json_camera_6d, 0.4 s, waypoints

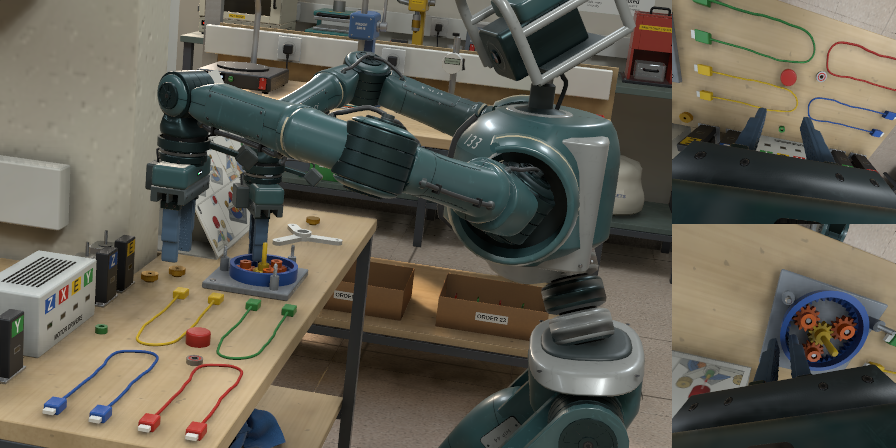R -131 45 1856, -9 96 26, 31 27 -91, 15. L -215 31 1513, -10 96 25, -18 23 -96, 49. Base. Camera 574, 9 -96 -26
{"right": {"position": [-0.131, 0.045, 1.856], "rotation": [0.947, 0.002, 0.321, 0.309, 0.273, -0.911], "gripper": 0.015}, "left": {"position": [-0.215, 0.031, 1.513], "rotation": [0.978, 0.140, -0.152, -0.182, 0.231, -0.956], "gripper": 0.049}, "base": [0.000, 0.000, 0.000]}

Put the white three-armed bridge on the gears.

{"right": {"position": [-0.121, -0.019, 1.858], "rotation": [0.949, 0.007, 0.314, 0.301, 0.273, -0.914], "gripper": 0.054}, "left": {"position": [-0.215, 0.031, 1.513], "rotation": [0.978, 0.140, -0.152, -0.182, 0.231, -0.956], "gripper": 0.049}, "base": [0.000, 0.000, 0.000]}
